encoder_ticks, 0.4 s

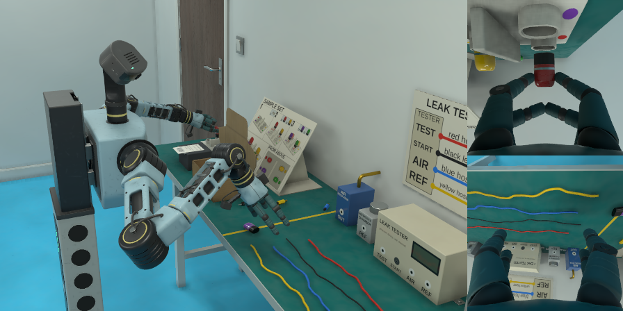R joints -47 61 73 140 77 -93 -69, 363 -421 169, 51 -9 -86, 3 100 -9, 112, tips 19 -66 131, 19 66 131, -19 66 131, -19 -66 131. L joints 78 73 -100 49 2 28 -2, 629 629 88, 93 -6 -36, 7 100 3, 27, tips 21 21 131, 19 -23 134, -19 -7 108, -19 7 108. Torso joints 578. Base. Camera -232 -1526 831, 38 85 -36, 92 -40 1
1517,2747,2882,3640,2924,992,1258,112,19,-66,131,19,66,131,-19,66,131,-19,-66,131,2932,2878,911,2601,2076,2366,2023,27,21,21,131,19,-23,134,-19,-7,108,-19,7,108,578,0,0,2048

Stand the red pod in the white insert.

1517,2747,2882,3640,2924,992,1258,112,19,-66,131,19,66,131,-19,66,131,-19,-66,131,2928,2875,914,2599,2079,2362,2020,12,21,17,130,19,-15,132,-19,-5,107,-19,5,107,578,0,0,2048
